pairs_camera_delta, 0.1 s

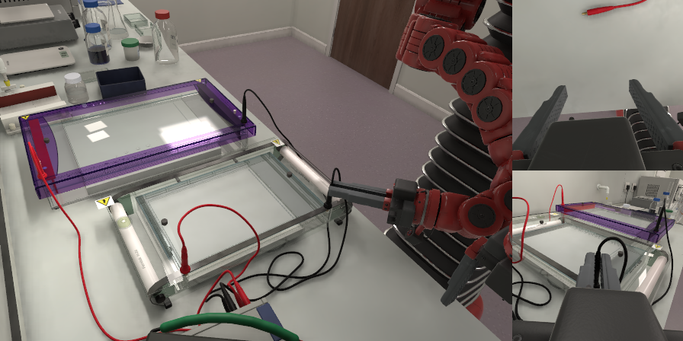R 150 35 714, -92 -19 33, 38 -57 72, 7. L 282 194 481, -5 77 63, -52 -56 65, 80. Camera 589, 5 -77 -63

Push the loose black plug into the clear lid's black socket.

R: position x=+0 y=+0 z=+0 rotation rx=+0.0 ry=+0.1 rz=+0.0 grip=+13 | L: position x=+0 y=+0 z=+0
